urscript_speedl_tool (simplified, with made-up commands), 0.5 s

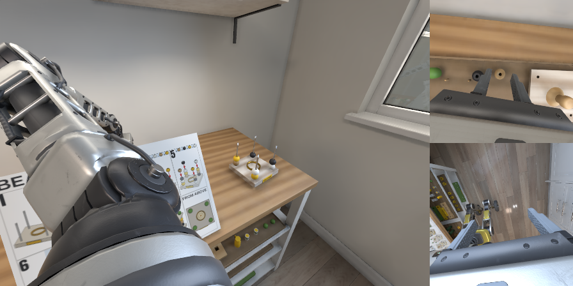R 399 19 -276, 0 100 0, 47 0 -88, 110. L -407 396 580, -13 91 38, 94 0 33, 42. Base. Head 62 30. Camera 465, 0 50 87, 100 0 0

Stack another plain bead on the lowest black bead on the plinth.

right: speedl(in_tool([0.000, 0.000, 0.000, 0.00, 0.00, 0.00]), a=5)
right: rq_move(0)
left: speedl(in_tool([-0.004, -0.001, 0.010, 0.00, 0.00, 0.00]), a=5)
left: rq_move(158)
set_base([0.000, 0.000, 0.000])
set_head([0.00, 0.00])
